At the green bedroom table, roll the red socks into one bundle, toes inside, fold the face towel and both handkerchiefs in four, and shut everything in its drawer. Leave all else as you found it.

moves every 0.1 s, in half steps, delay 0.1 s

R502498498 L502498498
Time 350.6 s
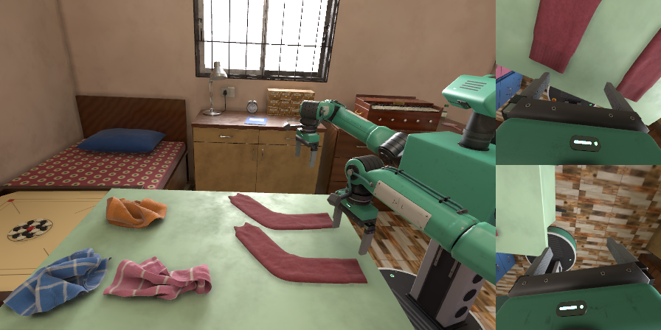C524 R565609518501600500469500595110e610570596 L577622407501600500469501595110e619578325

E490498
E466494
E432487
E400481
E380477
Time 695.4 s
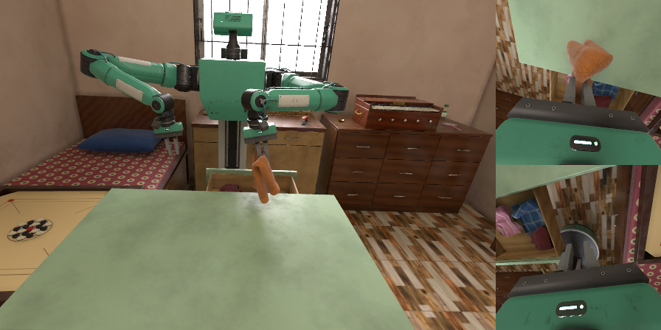C524 R424608524515599500401515499021e337522559 L518592475521598500402521500011e586542523

hold
hold
hold
hold
hold
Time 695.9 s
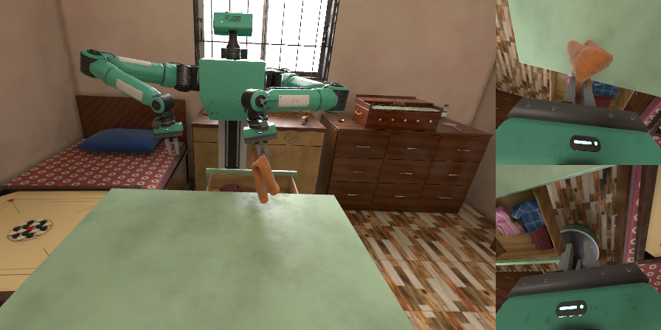C524 R424608524515599500401515499021e337522559 L518592475521598500402521500011e586542523

hold
hold
hold
hold
hold
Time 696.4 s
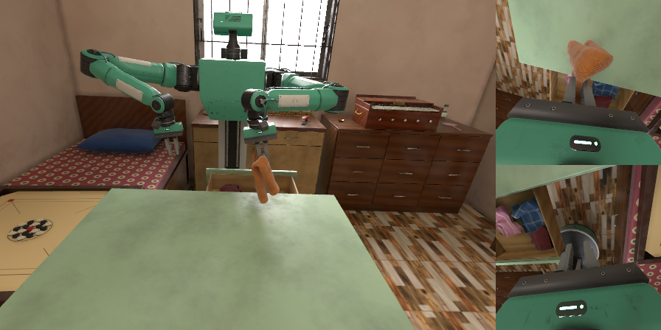C524 R424608524515599500401515499021e337522559 L518592475521598500402521500011e586542523

hold
hold
hold
hold
hold
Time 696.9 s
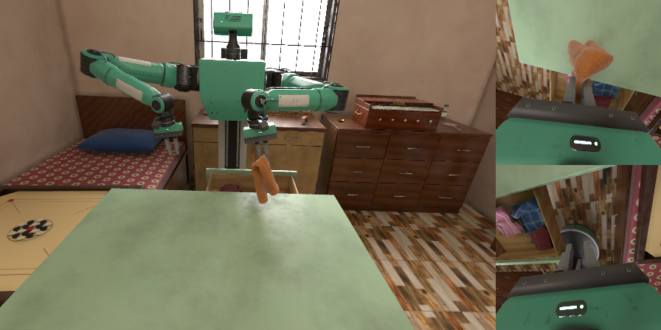C524 R424608524515599500401515499021e337522559 L518592475521598500402521500011e586542523

hold
hold
hold
L512498534
L524496566e546488522
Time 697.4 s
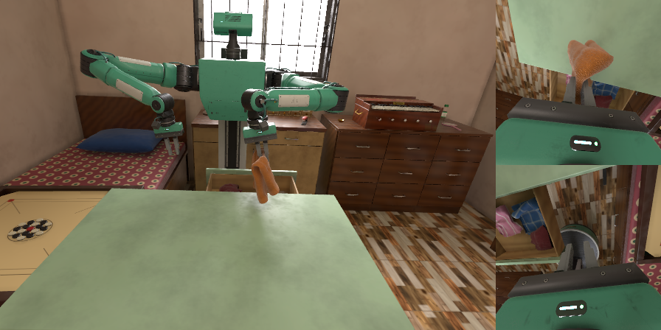C524 R424608524515599500401515499021e337522559 L519593476521598500402521500011e588542524

L534496582e556474530
L534494582e552482530
L532496580e548496530
L530502578e544502530
L530502576
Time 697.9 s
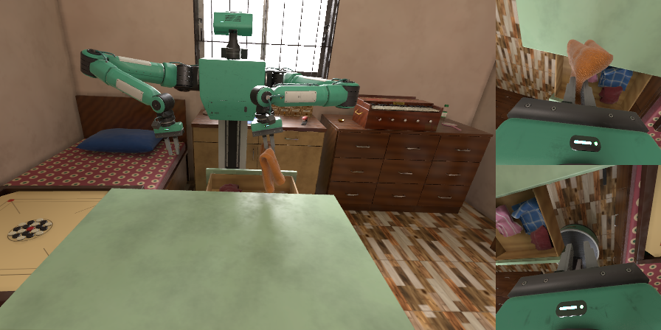C524 R424608524515599500401515499021e337522559 L527592497521598500402521500011e602538532

L532502574
L534506570
L536510566
L534514560
L534516558
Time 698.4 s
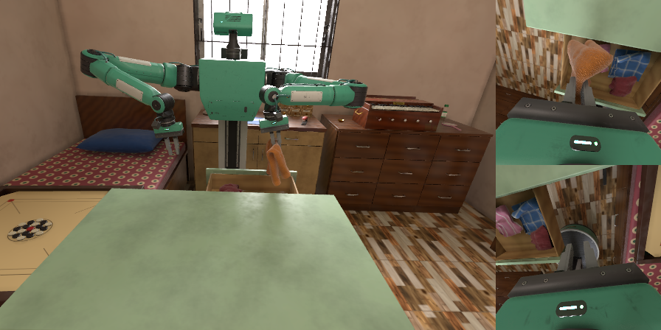C524 R424608524515599500401515499021e337522559 L536595516521598500402521500011e613540541

L536518556500500502500
L536520554
L534522550e534506540
L530524542e526506534
L528528534500500498500e520510528
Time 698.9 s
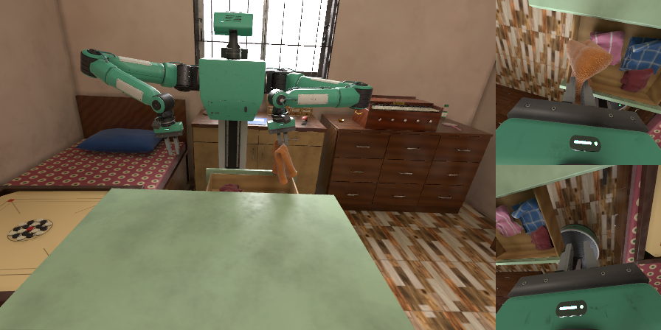C524 R424608524515599500401515499021e337522559 L545601528521598500402521500011e622543552

L528534528500500496500e516516524
L526538522500500496500e512516520
L524540516500500496500e508516516
L524542514500500494500e510516514
L522540512
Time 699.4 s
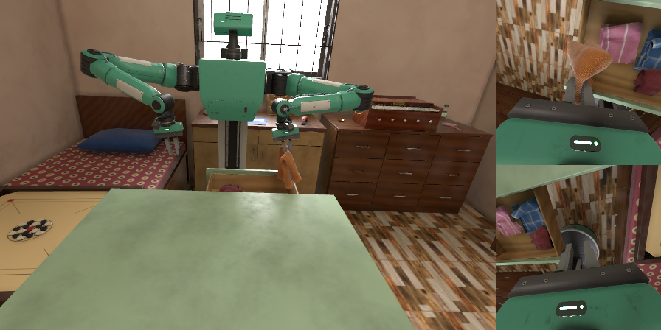C524 R424608524515599500401515499021e337522559 L552612532525597500403525500011e626547557

L520540510500500496500
L518538510500500496500
L516536508
L512532506
L508530506
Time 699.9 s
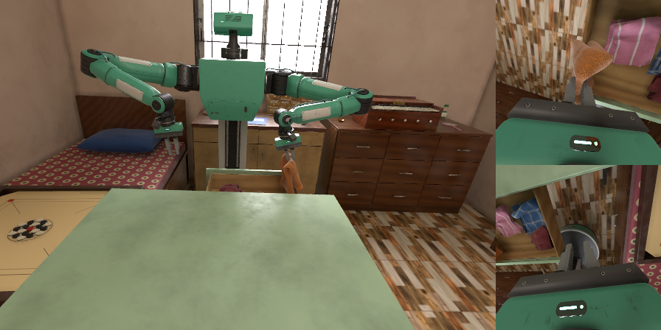C524 R424608524515599500401515499021e337522559 L556621534527596500404527500011e628551560

L506528504
L506528504
L506528504
L506528504
L506524504
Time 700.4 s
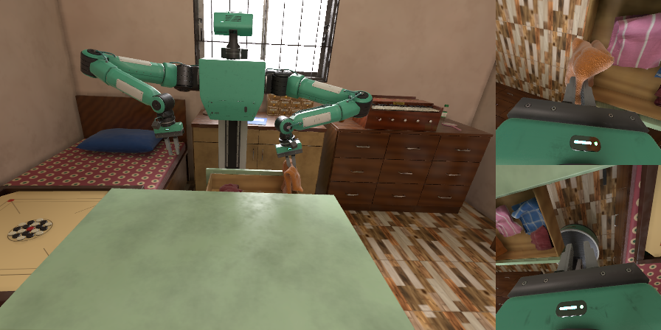C524 R424608524515599500401515499021e337522559 L557630535527596500404527500011e628554562

L502514502
L500504502
L500498502500500498500
L500498502
hold
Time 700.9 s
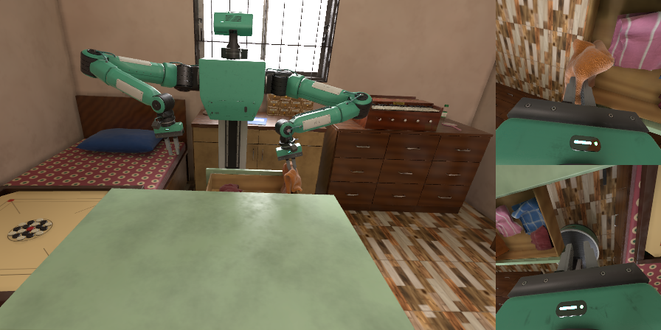C524 R424608524515599500401515499021e337522559 L558631535528596500404528500011e628555562

hold
hold
L498498500
hold
hold
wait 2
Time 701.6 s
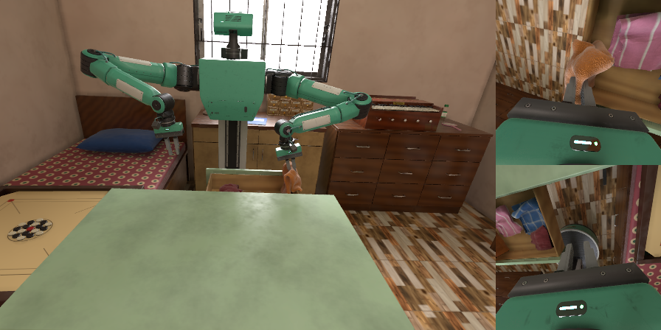C524 R424608524515599500401515499021e337522559 L557631535528596500404528500011e628555561

L496504502
L490510502e492502486
L486512502
L486510502
L484508502
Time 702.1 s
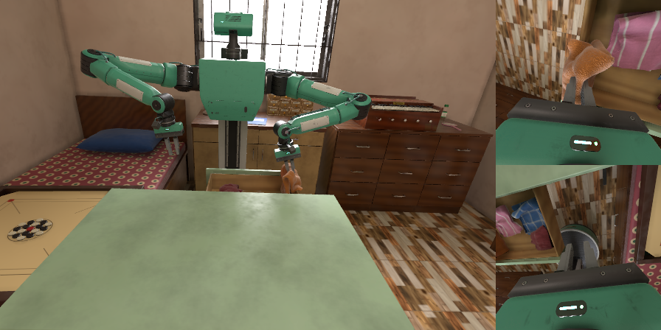C524 R424608524515599500401515499021e337522559 L555633535528596500404528500011e626556558

L480508502
L478506502
L476506502
L476504500
L476504500
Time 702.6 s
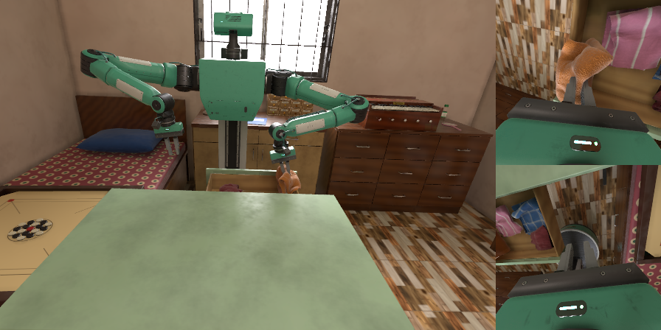C524 R424608524515599500401515499021e337522559 L550635535528596500404528500011e622559553

L476506502
L476506504500500498500
L474506502
L474506502500500498500
L474506502500500496500e470508470
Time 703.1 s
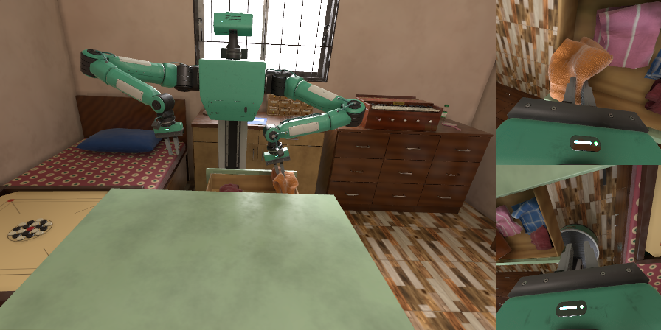C524 R424608524515599500401515499021e337522559 L543637535529596500404529500011e616562548

L476506502
L484502500
hold
L500498502
hold
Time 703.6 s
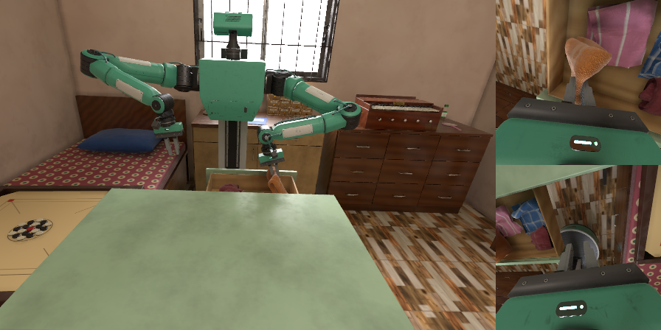C524 R424608524515599500401515499021e337522559 L539638535531595500405531500011e612563544

hold
hold
hold
hold
hold
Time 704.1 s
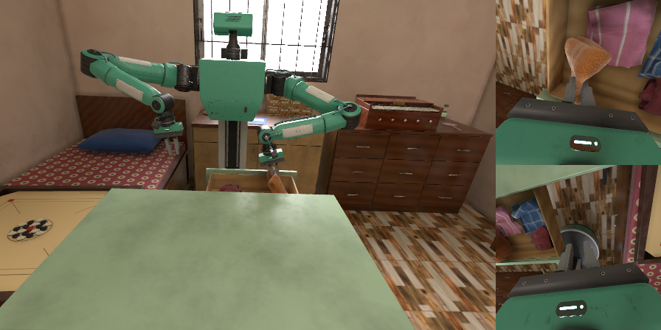C524 R424608524515599500401515499021e337522559 L539638535531595500405531500011e612564544

L490506502
L478512502
L472514500
L474514500
L474514502
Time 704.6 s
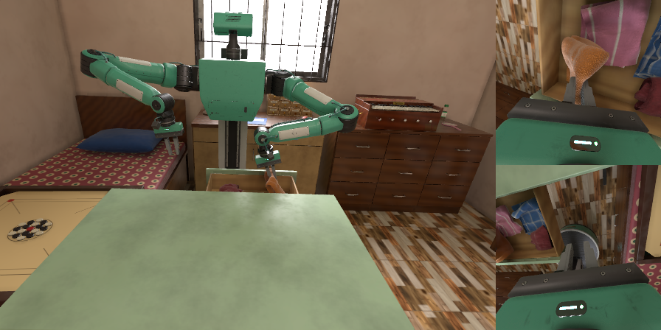C524 R424608524515599500401515499021e337522559 L534641534531595500405531500011e607567541

L474516502
L476516502498500498500
L478518502500500496500
L478520502500500494500
L478522502
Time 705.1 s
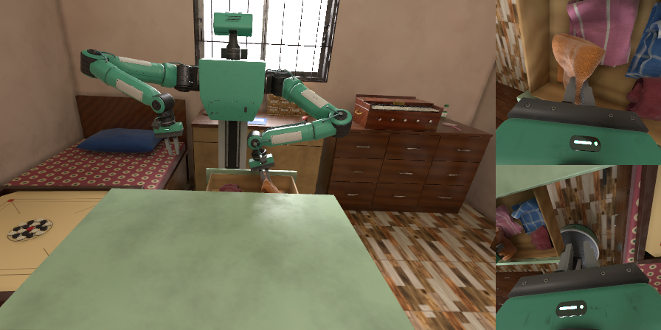C524 R424608524515599500401515499021e337522559 L528646534533594500406533500011e600572537

L478522502498500496500
L482522502500500496500e468510484
L482520502500500496500e472510486
L484520500
L486522502
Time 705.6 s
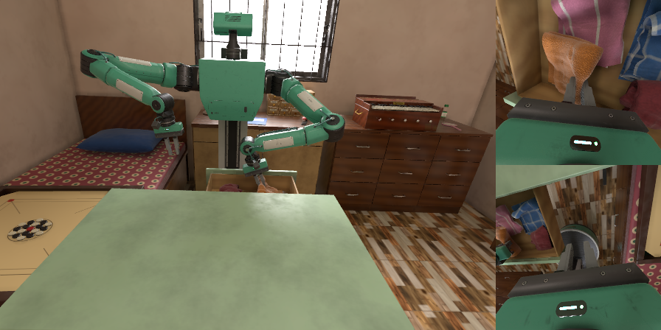C524 R424608524515599500401515499021e337522559 L522653534536593500407536500011e592576534

L488522502
L488520502
L490518502
L492518502
L492516500
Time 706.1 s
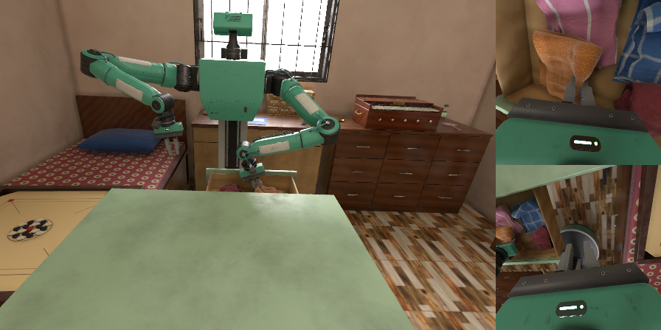C524 R424608524515599500401515499021e337522559 L520658535536593500407536500011e588579534

L494516500
L494514500
L494514502
L496514502
hold
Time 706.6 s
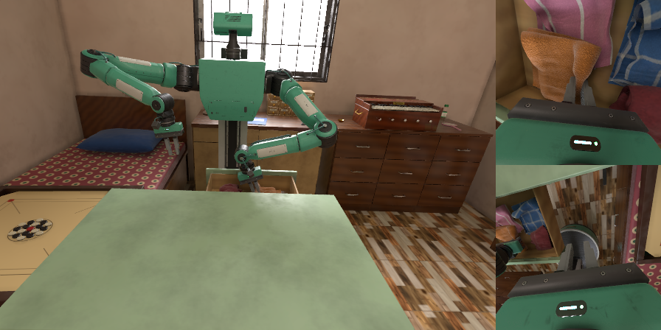C524 R424608524515599500401515499021e337522559 L518662534536593500407536500011e586582534

L500502502
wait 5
L502500500
hold
hold
hold
L496498502500500506510
L490498502500500510523
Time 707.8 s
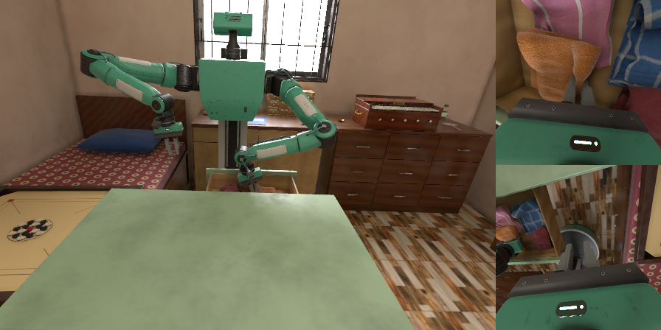C524 R424608524515599500401515499021e337522559 L517662534535594500406535500017e587582534

L488498502500500512500
L488498500500500512516
L486496500500500510500
L486494502500500510500
L490482502e504488496
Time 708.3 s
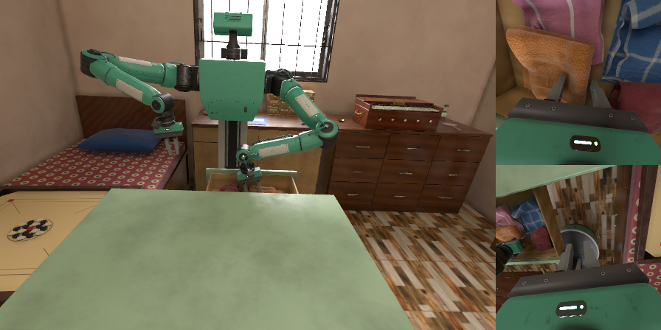C524 R424608524515599500401515499021e337522559 L514661534525597500403525499050e589582535

L494468502500500504504
L496458502
L496458502
L496456502
L496456500
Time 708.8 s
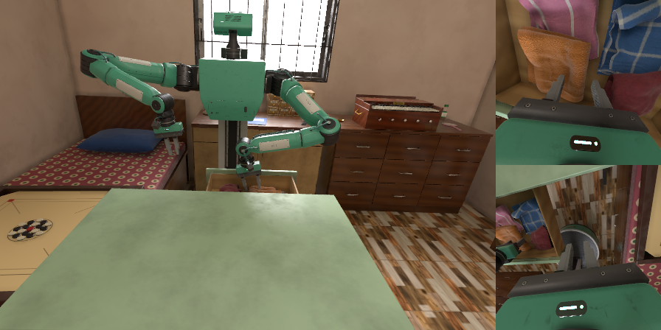C524 R424608524515599500401515499021e337522559 L512652534524597500403524500054e589578533

L500448500500500506500
L504442500500500510497e528470502
L506436500500500514500e536464506
L506436502500500514500e536464508
L506436500500500514500
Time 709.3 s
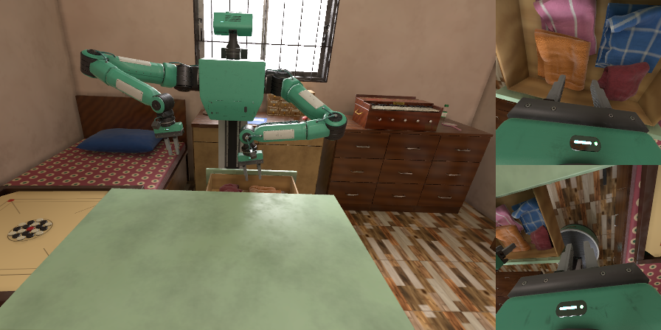C524 R424608524515599500401515499021e337522559 L513635534514599500401514500051e596570534

L506442500500500514500
L504462500
hold
L500498502
hold
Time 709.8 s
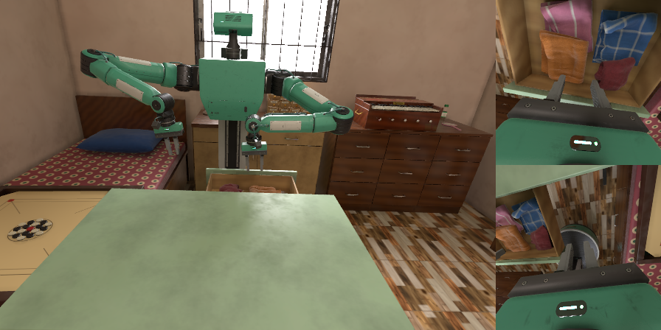C524 R424608524515599500401515499021e337522559 L513629534509600500400509500051e601566536

L498500506498500500489
L482500528496500504500
L462502554496500506490
L452504566494500506500
L450504568494500506490
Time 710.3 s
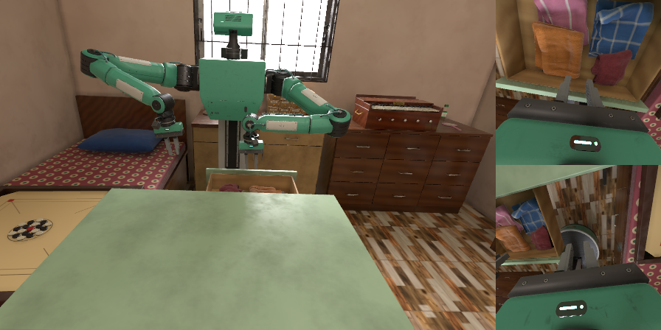C524 R424608524515599500401515499021e337522559 L506630544506600496400506499021e595571534

L454504566494500508500e454530484
L458504562494500508493
L462506560494500506500
L468508556494500502495
L472510552494500502500
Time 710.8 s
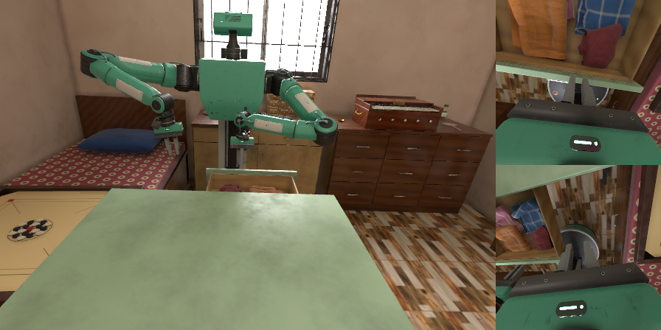C524 R424608524515599500401515499021e337522559 L495632559501600490400501499006e582580531

L474512548494500502494
L478516544494500502500
L482520536494500500500
L488528526e474520502
L494534514
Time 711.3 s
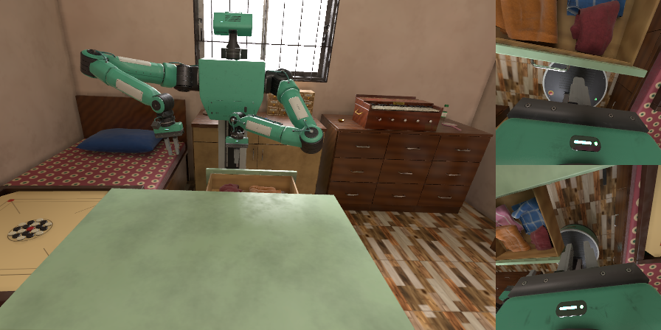C524 R424608524515599500401515499021e337522559 L490636568501599486400501499000e571589531

L498540506
L500542502
L502544500
L502542498
L502526500
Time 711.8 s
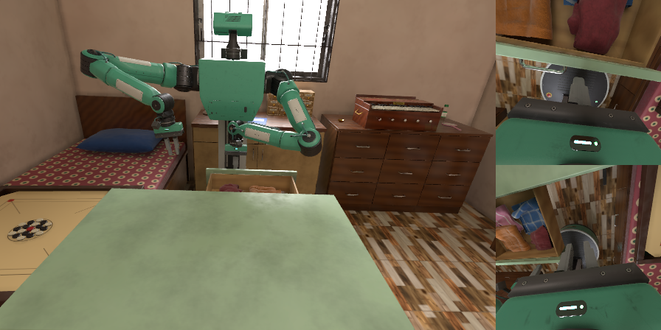C524 R424608524515599500401515499021e337522559 L490648568501599486400501499000e572593534

hold
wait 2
L502500490
L502500480
L502498472e510480492
L500498470498502500500e510478490
